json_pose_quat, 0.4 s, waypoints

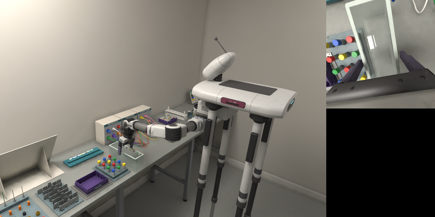R 636 343 99, 17 1 -98, -1 -100 -1, 101. Base. Camera -398 1359 966, 55 -76 -35, -80 -60 6
{"arm": {"position": [0.636, 0.343, 0.099], "rotation": [0.005, -0.996, 0.005, -0.088], "gripper": 0.101}, "base": [0.000, 0.000, 0.000]}

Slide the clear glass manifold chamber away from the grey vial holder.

{"arm": {"position": [0.637, 0.343, 0.079], "rotation": [0.009, -0.996, 0.001, -0.092]}, "base": [0.000, 0.000, 0.001]}
